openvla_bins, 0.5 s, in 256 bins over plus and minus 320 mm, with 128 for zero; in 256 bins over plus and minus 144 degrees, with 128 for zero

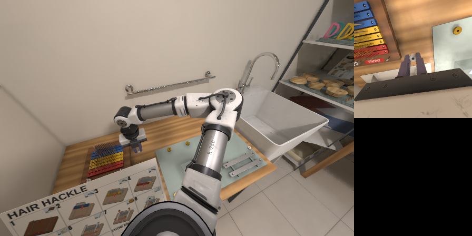R -201 162 608, 0 74 67, 92 -26 29, 16. Base. Camera 1418, 0 -75 -66

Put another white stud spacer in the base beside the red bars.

96 148 116 128 144 142 0 128 128 128
